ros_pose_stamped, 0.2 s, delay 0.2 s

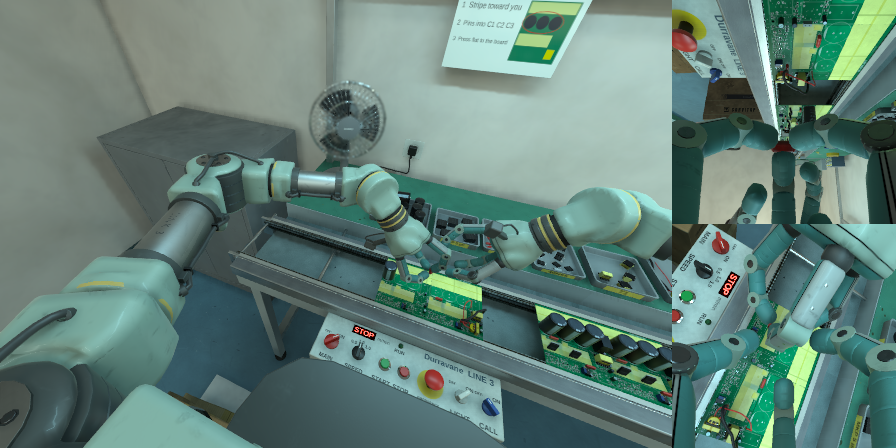R 510 -37 271, -1 66 -75, 100 0 0, 46, tips 0 -30 146, 27 16 146, -27 15 147. L 501 -4 225, 0 -66 -75, 87 37 -33, 11, tips 0 13 132, 12 -7 132, -12 -7 132. Base. Head 22 42. Camera 104 74 681, 68 26 -68, 38 -93 3
right_pose: {position: {x: 0.5100, y: -0.0370, z: 0.2707}, orientation: {x: -0.660, y: -0.663, z: -0.248, w: 0.252}}
right_gripper: {position: 0.0457}
right_thumb: {thumb_x: 0.0000, thumb_y: -0.0304, thumb_z: 0.1461}
right_index: {index_x: 0.0268, index_y: 0.0157, index_z: 0.1464}
right_middle: {middle_x: -0.0270, middle_y: 0.0155, middle_z: 0.1465}
left_pose: {position: {x: 0.5014, y: -0.0039, z: 0.2247}, orientation: {x: 0.468, y: 0.810, z: -0.307, w: 0.175}}
left_gripper: {position: 0.0108}
left_thumb: {thumb_x: 0.0000, thumb_y: 0.0130, thumb_z: 0.1318}
left_index: {index_x: 0.0118, index_y: -0.0069, index_z: 0.1321}
left_middle: {middle_x: -0.0115, middle_y: -0.0070, middle_z: 0.1319}
base: {forward: 0.0000, left: 0.0000, turn_left: 0.000}
head: {pan: 0.385, tilt: 0.734}

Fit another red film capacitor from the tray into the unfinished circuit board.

right_pose: {position: {x: 0.5567, y: -0.0410, z: 0.1930}, orientation: {x: -0.661, y: -0.662, z: -0.248, w: 0.250}}
right_thumb: {thumb_x: 0.0000, thumb_y: -0.0312, thumb_z: 0.1461}
right_index: {index_x: 0.0269, index_y: 0.0157, index_z: 0.1463}
right_middle: {middle_x: -0.0269, middle_y: 0.0153, middle_z: 0.1465}
left_pose: {position: {x: 0.5481, y: -0.0074, z: 0.1464}, orientation: {x: 0.467, y: 0.811, z: -0.306, w: 0.177}}
left_gripper: {position: 0.0000}
left_thumb: {thumb_x: 0.0000, thumb_y: 0.0107, thumb_z: 0.1309}
left_index: {index_x: 0.0076, index_y: -0.0050, index_z: 0.1295}
left_middle: {middle_x: -0.0085, middle_y: -0.0052, middle_z: 0.1301}
base: {forward: 0.0000, left: -0.0002, turn_left: 0.000}
head: {pan: 0.384, tilt: 0.734}
